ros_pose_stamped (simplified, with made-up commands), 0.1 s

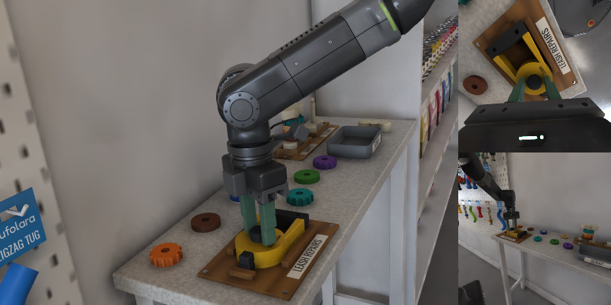R 431 307 50, -1 0 -100, -99 13 1, 40. Base. Camera -70 715 416, 76 -56 -34, -62 -78 -11
pose: {position: {x: 0.4305, y: 0.3068, z: 0.0501}, orientation: {x: 0.661, y: -0.751, z: -0.002, w: 0.002}}
gripper: {position: 0.0397}
base: {forward: 0.0000, left: 0.0000, turn_left: 0.000}

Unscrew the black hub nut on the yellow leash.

pose: {position: {x: 0.4300, y: 0.3073, z: 0.0504}, orientation: {x: 0.661, y: -0.751, z: -0.002, w: 0.003}}
gripper: {position: 0.0000}
base: {forward: 0.0000, left: 0.0002, turn_left: 0.000}
